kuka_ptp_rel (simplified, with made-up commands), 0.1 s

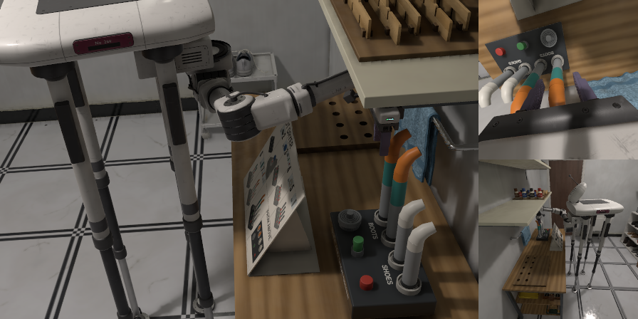R joints 94 102 -77 96 103 -101 17, 605 -358 306, 0 0 -100, 22 98 0, 57. Torso joints 667. Base. Camera 47 -1393 1091, 15 80 -58, 97 -23 -7

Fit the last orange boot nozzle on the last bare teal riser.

PTP_REL {A1 0.21, A2 0.37, A3 0.77, A4 2.87, A5 1.01, A6 0.16, A7 2.86}
GRIP(96.5)
